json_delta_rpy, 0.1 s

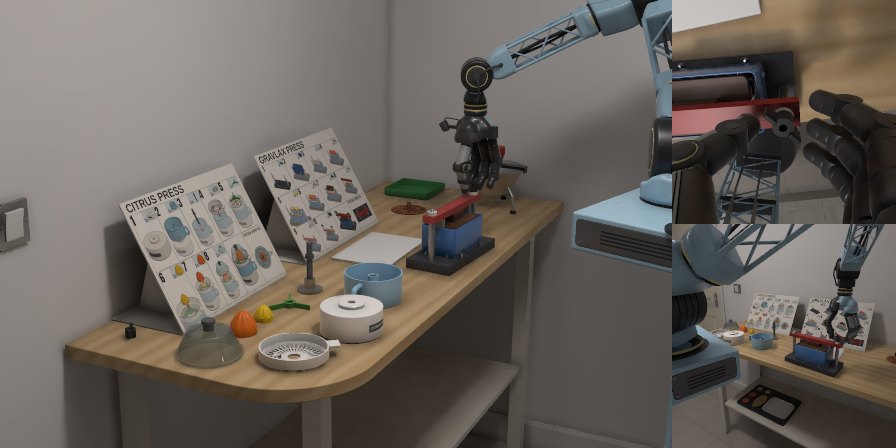R 667 -98 177, -1 0 -100, 8 -100 0, 45, tips 0 -35 176, 30 32 178, 0 33 178, -30 33 178. Base. Camera -857 1964 813, 67 -68 -28, -71 -70 0

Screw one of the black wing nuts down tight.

{"arm": {"position": {"x": 0.5, "y": -0.2, "z": -0.2}, "rotation": {"roll": 0.0, "pitch": 0.0, "yaw": 0.5}, "grip": 0.28, "thumb": {"thumb_x": 0.0, "thumb_y": 1.7, "thumb_z": 0.2}, "index": {"index_x": 0.0, "index_y": -1.9, "index_z": 0.1}, "middle": {"middle_x": 0.0, "middle_y": -2.4, "middle_z": -0.1}, "ring": {"ring_x": 0.0, "ring_y": -1.8, "ring_z": 0.0}}}
